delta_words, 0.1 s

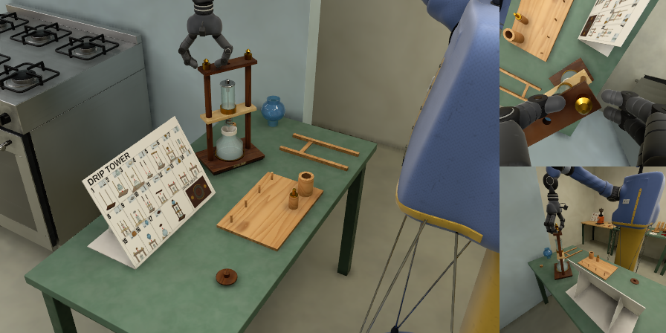R -141 734 1647, 0 100 0, -100 0 8, 55, tips 0 -38 161, 15 36 163, -15 44 167. Base. Camera 1136, 0 57 82, 100 0 0

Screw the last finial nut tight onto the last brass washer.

R up 23 tipaway 0 close 2t500500500i500500500m500494496 B500500500
